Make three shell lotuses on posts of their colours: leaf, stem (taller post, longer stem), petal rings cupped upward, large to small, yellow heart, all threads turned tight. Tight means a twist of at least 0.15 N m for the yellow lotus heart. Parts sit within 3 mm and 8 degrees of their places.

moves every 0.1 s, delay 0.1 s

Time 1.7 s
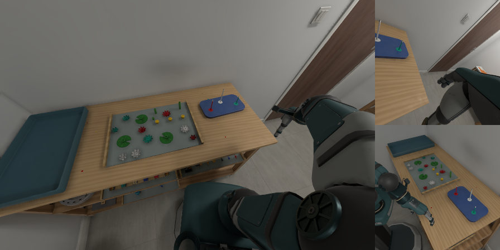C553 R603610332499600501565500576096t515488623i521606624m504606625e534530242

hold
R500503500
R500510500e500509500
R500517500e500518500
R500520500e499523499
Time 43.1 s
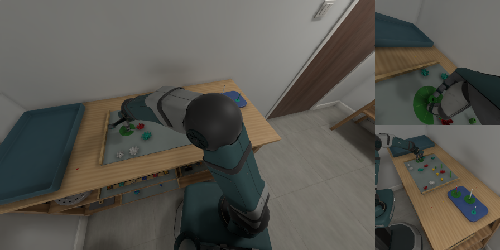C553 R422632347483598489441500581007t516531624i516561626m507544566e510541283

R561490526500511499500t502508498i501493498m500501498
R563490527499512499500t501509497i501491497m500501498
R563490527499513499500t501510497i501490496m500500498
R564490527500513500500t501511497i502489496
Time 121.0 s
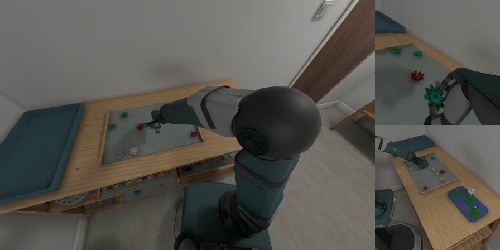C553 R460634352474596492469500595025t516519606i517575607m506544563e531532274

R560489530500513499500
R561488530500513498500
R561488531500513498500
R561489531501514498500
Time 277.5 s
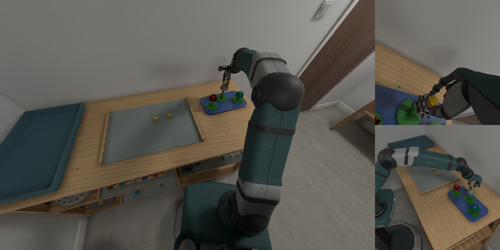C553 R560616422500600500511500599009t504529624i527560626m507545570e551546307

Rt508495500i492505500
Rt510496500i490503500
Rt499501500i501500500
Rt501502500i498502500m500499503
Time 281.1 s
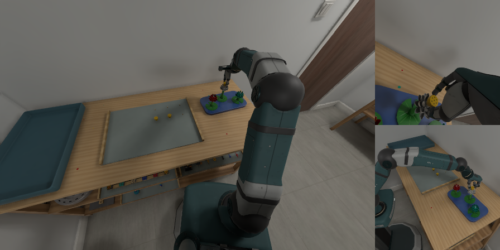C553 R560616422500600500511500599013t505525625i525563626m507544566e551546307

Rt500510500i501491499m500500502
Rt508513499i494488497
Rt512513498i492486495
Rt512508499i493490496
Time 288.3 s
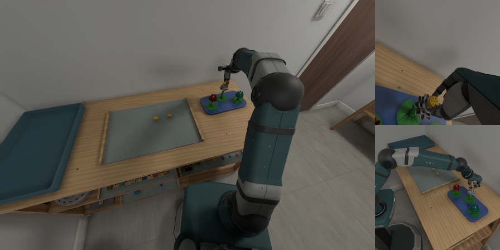C553 R560616422500600500511500599007t505529624i517558625m507544569e550546306

Rt510496501i499505500
Rt510494501i499507500
hold
Rt502498500
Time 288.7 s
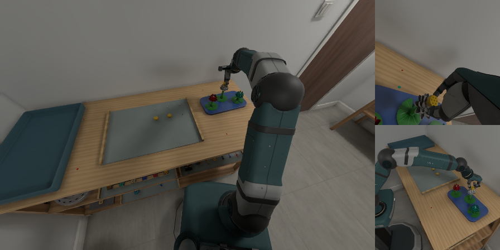C553 R560616422500600500511500599013t513525625i516563625m507544569e551546307

Ri500501500
Ri501500500
Rt500501500i500501500m500500501
Rt500502499i499502500m500499503
Rm499499504
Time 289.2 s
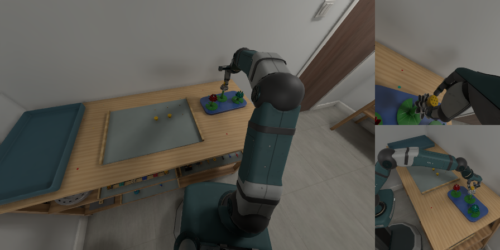C553 R560616422500600500511500599016t515524625i516566625m507543571e551546307

Rt500497500i500506500
Rt500490500i500510500
Rt500491500m500501501
Rt500495500
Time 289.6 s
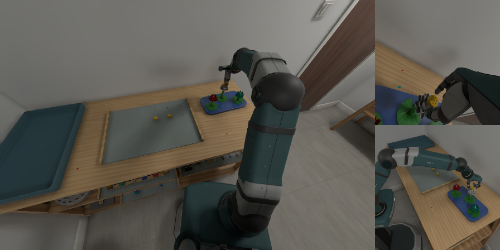C553 R560616422500600500511500599027t515517624i515576625m506543574e551546307

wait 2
R500499500
R499493499
R498484499
R491476495500498500500
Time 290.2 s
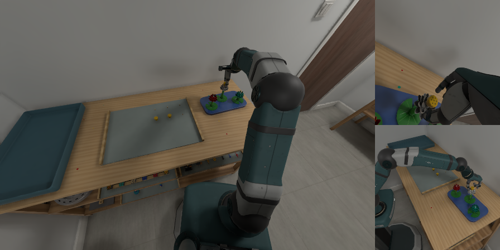C553 R560615422500600500511500599029t515516624i515577625m506544574e551546306

R483474492500497500500
R469481485500495500500
R456493479500492500500
R447506475499490500500
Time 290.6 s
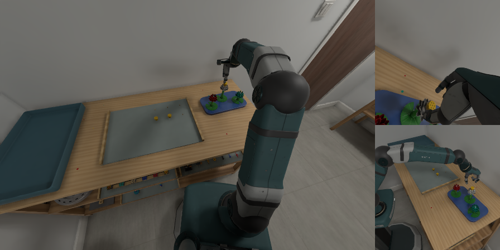C553 R553606419500600500507500600029t515516624i515577625m506544574e548543302

R444515474499490500500
R442520473499490500500
R441521473500489500500
R441521473500489500500
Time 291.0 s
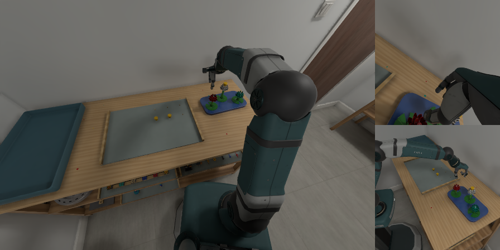C553 R529612407501600500491500600029t515516624i515577625m506544574e541537292

R441521473500489501500
R441521473499489501500
R441521473499488500500
R441521473500488500500
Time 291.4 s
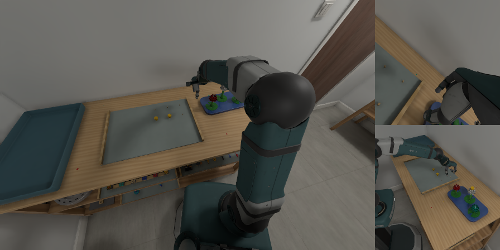C553 R505620396500600500475500597029t515516624i515577625m506544574e535536289

R441521473500488501500
R445520474500489501500
R452520477500490500500
R461519481500492500500
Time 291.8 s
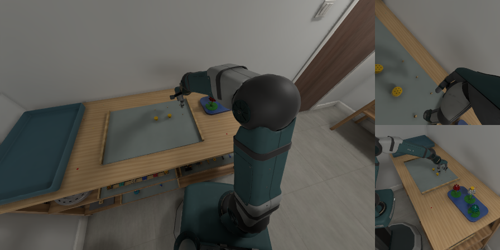C553 R486628387500600500461500592029t515516624i515577625m506544574e531537288

R469517486500494500500
R478515490500496501500
R487513493
R493508496500499500500
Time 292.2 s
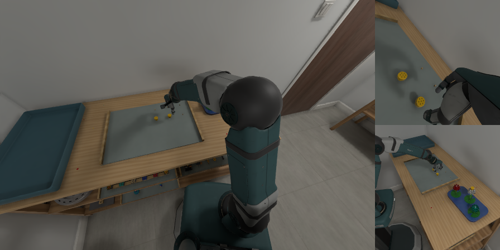C553 R473636381500600500452500588029t515516624i515577625m506544574e526539290

R497505499
hold
R499501500
R500500499500500500500
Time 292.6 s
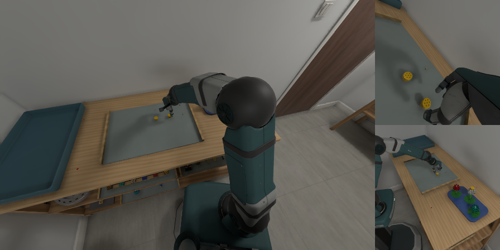C553 R471638380500600500451500587029t515516624i515577625m506544574e525539291

hold
R500500500
hold
Rt500507500i500496500
R500506500
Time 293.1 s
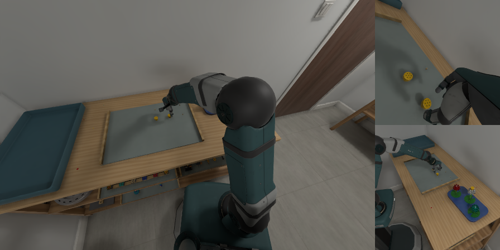C553 R471638380500600500451500587028t515518624i515576625m506544574e525539291

R500512501t500506500i500495500
R500515501t500505500i500496500
R500513500t500504500i500496500
R500510500t500504500i500496500
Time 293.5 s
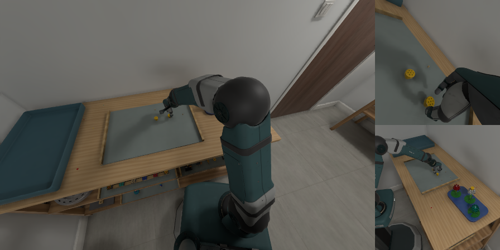C553 R471642380500600500451500587018t515524624i515572625m506544574e524540293

R500508500t500504500i500496500
Rt500504500i500496500
Rt500505500i500496500
Rt500499500i500496500
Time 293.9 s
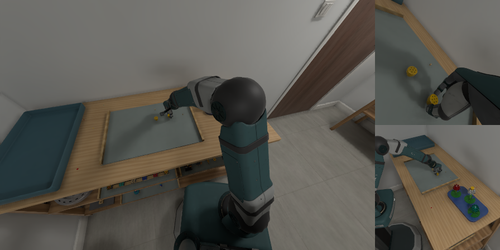C553 R471645380500600500451500587011t515529625i515567625m506544574e523541294

Rt500499500i500495500
Ri500495500
Rt500505499i500498499
R500498500t501511498i501495498m500500498
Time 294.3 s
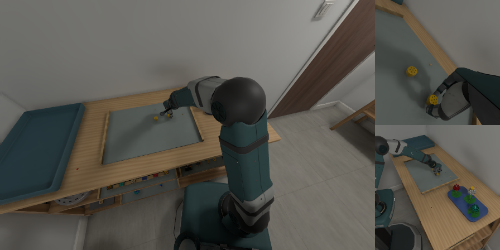C553 R471645380500600500451500587011t515527625i515563626m506544574e523541294

R500495500t501515496i501490497m500500497
R500490500t501514496i502488496m500500497
R500486500m500500497
R500485500i502487496m500500497
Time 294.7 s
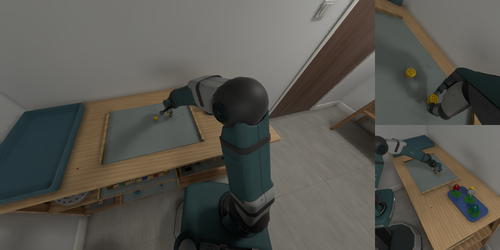C553 R471641380500600500451500587008t515531624i516563625m506544571e524540293

R500486500m500500497
R500491500m500500497
R500496500
Rm500500497
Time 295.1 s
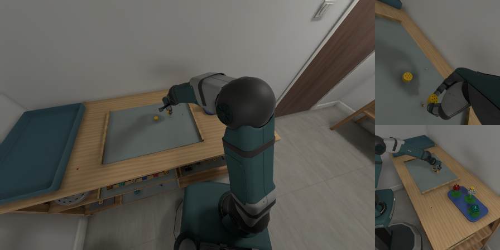C553 R471638380500600500451500587008t515531624i515563625m506544567e525539291

hold
R501499500m500500497
R504495501500501500500
R508489502500502500500
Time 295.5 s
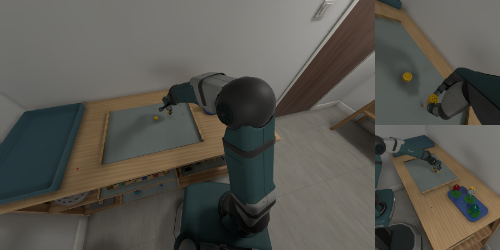C553 R471637380500600500451500587008t515531624i515563625m506544564e525539291

R517485505500504500500m500501499
R526483508500505500500
R536483511500507500500
R544483514500509500500
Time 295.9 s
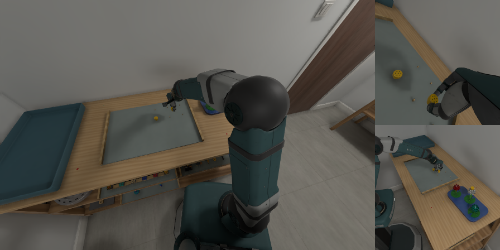C553 R479631383500600500457500590009t515531624i515563625m506545563e528537289

R551483516500510500500
R555483517500511500500
R557484518500512500500
R558484518500512500500
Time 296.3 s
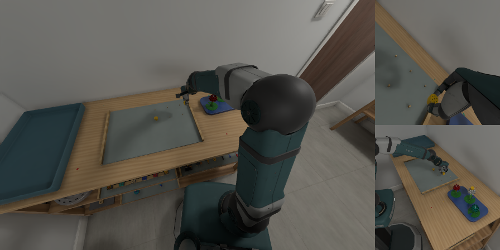C553 R502623390499600500473500596009t515531624i515563625m507545563e536535286

R559485518500511499500
R559485518500511499500
R554487517500511500500
R549490515500510500500
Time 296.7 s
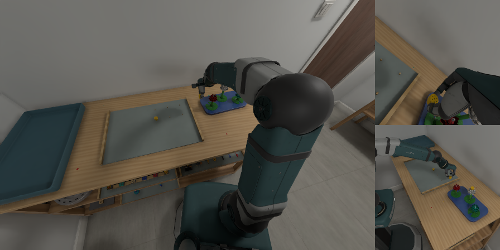C553 R524617397499600500489500599009t515531624i515563625m507545563e541535286

R542494512500508499500
R535498510500506499500
R525502507500504499500
R516504505500503500500
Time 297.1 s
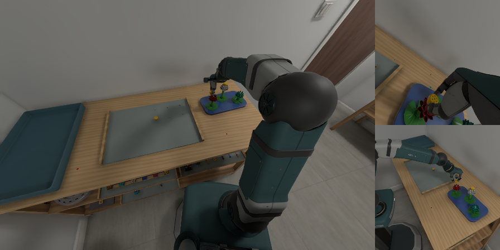C553 R537616401500600500497500600009t515531624i515563625m507545563e544535288

R509504502
R505504501
R502503500
hold
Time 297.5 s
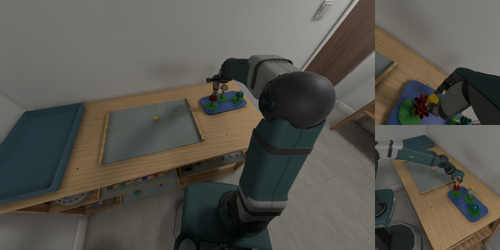C553 R540618402500600500500500600009t515531624i515563625m507545563e545536289

hold
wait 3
R500502499
R500504499
R500506500
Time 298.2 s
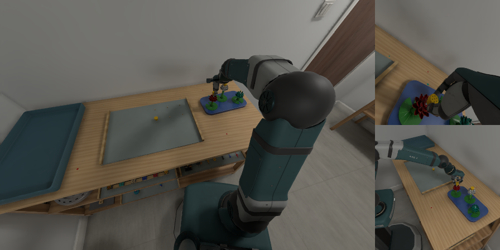C553 R540618401500600500500500600009t515531624i515563625m507545563e545536289

R500506500
hold
hold
hold
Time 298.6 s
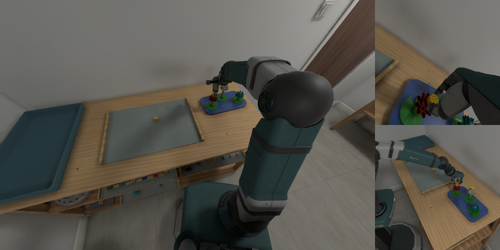C553 R540620401500600500500500600009t515530624i515563625m507545563e545536290

Rt500502499i500499499m500500502
Rt500495500i500505500
Rt496496500i503504500m500500503
Rt491499500i509501500m500500503
Rt487504500i513496500
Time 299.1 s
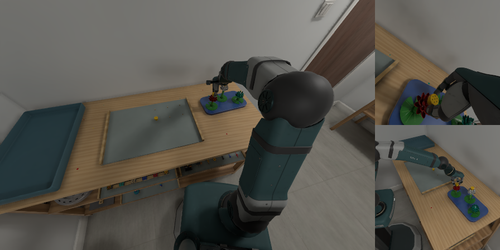C553 R540620401500600500500500600014t513526624i517567625m507545566e545536290

Rt488507500i512494500m500500502
Rt494508500i506493500
Rt503510499i498490498
Rt509513498i493487496m500500501
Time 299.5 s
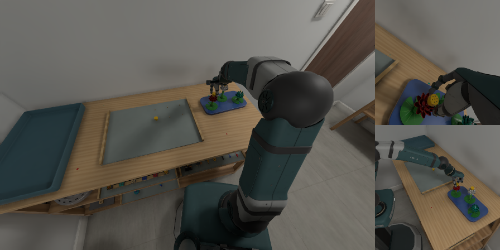C553 R540620401500600500499500600002t501535624i530559625m506545568e545536290

Rt511513498i493486496
R501500500t511507500i494490497
Rt512507499i494490496
Rt512508498m500500501
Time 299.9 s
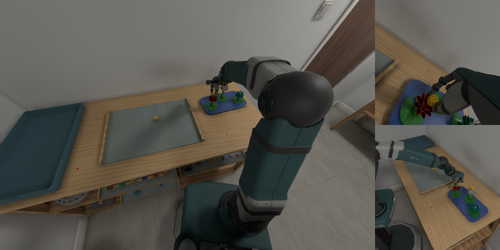C553 R540620401500600500499500600003t505534625i526559626m506545569e545536290

Rt512510497i494489495
Rt511512496i494488495
Rt511513496i494488495
Rt510514495
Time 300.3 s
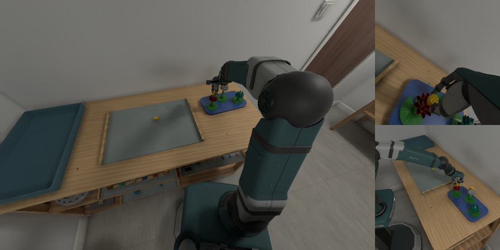C553 R540620401500600500499500600008t511531625i519562625m506545570e545536290

Rt509515495i498486495
hold
Rt502498500i499502500
Rt500495499i499505500
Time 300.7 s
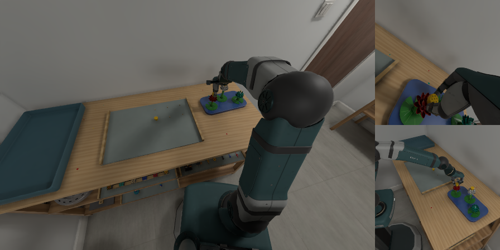C553 R540620401500600500500500600010t517530625i515563625m507545570e545536290

Rt498496500i500504500
R500500500t493498500i506502500
Rt487502500i511498500
Rt485506500i514494500
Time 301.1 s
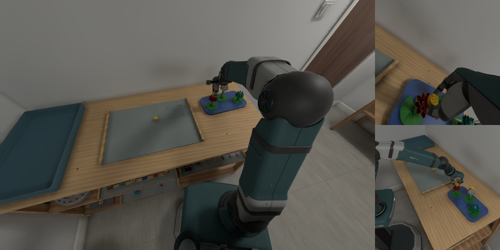C553 R540620401500600500500500600015t512526625i519567625m507545570e545536290

Rt490508500i510493500
Rt499510499i502491498
Rt508513499i495488497
Rt511514498i492486496
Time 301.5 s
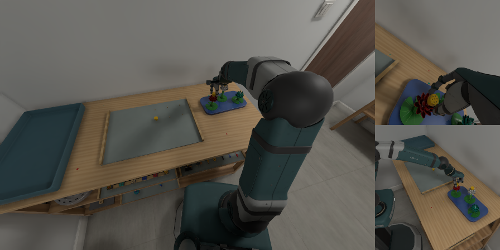C553 R540620401500600500500500600002t501535625i530559625m506545570e545536290

Rt512508499i494489497
Ri495490496
Rt512508498i495489495
Rt512509497i494489495
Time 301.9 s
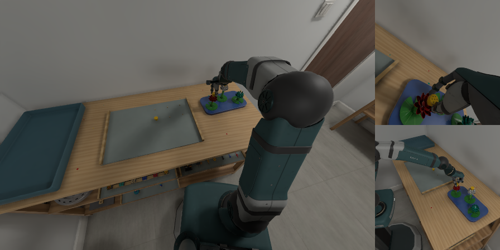C553 R540620401500600500500500600003t505534625i527559625m506545570e545536290

Rt512510496i493489495
Rt512512496i494488495
Rt511513496i495487495
Rt510515495
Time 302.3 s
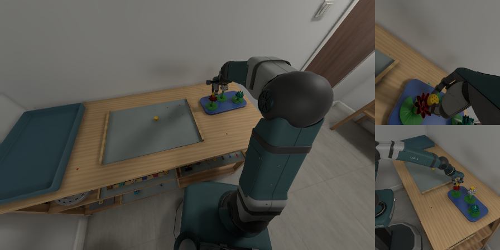C553 R540620401500600500499500600008t511531625i520562625m506545570e545536290

hold
Rt503499500i498501500
Rt502496500i498504500
Rt501496500i498505500
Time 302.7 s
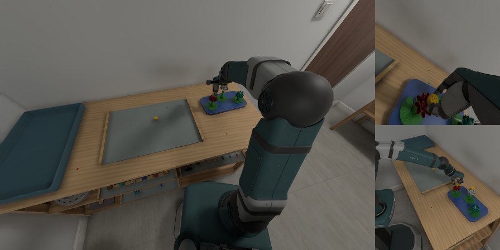C553 R540620401500600500499500600012t516528625i516565625m507545570e545536290

Rt497497499i503503499
Rt490501500i510500500
Rt485505500i513495500
Rt487507500i512493500
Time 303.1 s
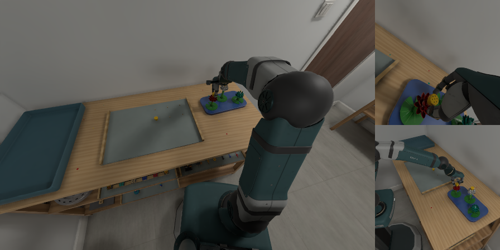C553 R540620401500600500500500600014t509526625i522567625m507545570e545536290

Rt495509499i505492499
Rt504512499i497489498
Rt510514498i493486496
Rt512508499i493489496
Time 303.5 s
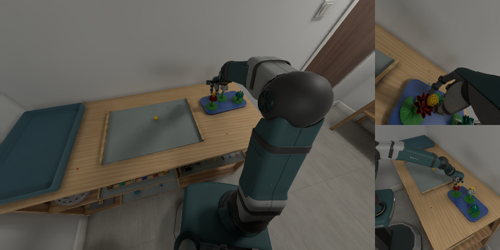C553 R540620401500600500500500600000t502536624i529558625m506545570e545536290

hold
Rt511508499
Rt511509498i495489496
Rt511510497i494489495
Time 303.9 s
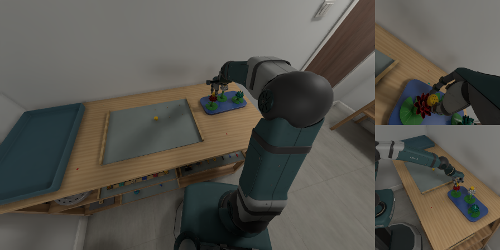C553 R540620401500600500499500600003t506534625i526560625m506545570e545536290

Rt512511496i493488495
Rt512512496
Rt510514495i496486495
Rt509515495i499486495
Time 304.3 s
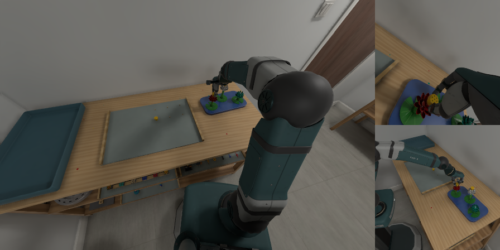C553 R540620401500600500499500600008t513530625i517562625m506545570e545536290

Rt504500500i498501500
Rt502497500i499503500
Rt501496500i499505500
Rt498497499i501503499
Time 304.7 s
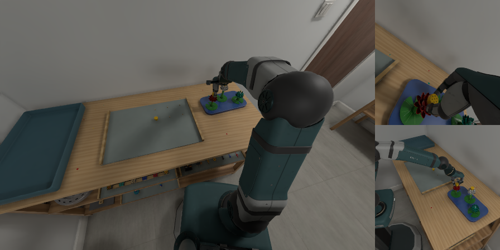C553 R540620401500600500499500600013t516527625i515566625m507545570e545536290

Rt492499499i507501499
Rt486503500i512497500
Rt485507500i513494500
Rt491508500i508492500
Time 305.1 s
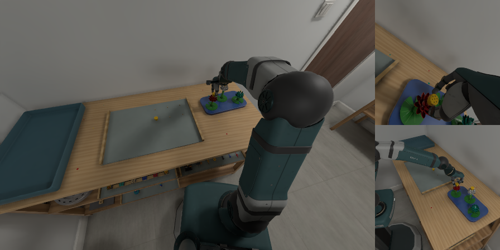C553 R540620401500600500500500600011t503528625i527564625m506545570e545536290

Rt501510500i500490499
Rt509513499i494487497
Rt512513498i493486496
Rt512508499i494489496
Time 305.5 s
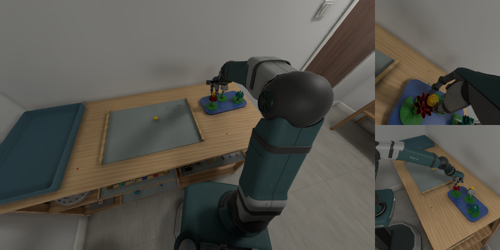C553 R540620401500600500500500600000t503537625i528558625m506545570e545536290

hold
Rt512508498i494489495
Rt512510497i494489495
Rt512511496i494489495
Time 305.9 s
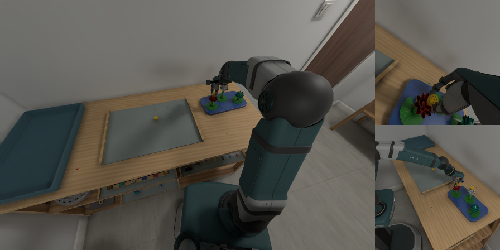C553 R540620401500600500500500600004t506534625i525560626m506545570e545536290

Rt512512496i494488495
Rt511513495i495487495
Rt510514495
hold
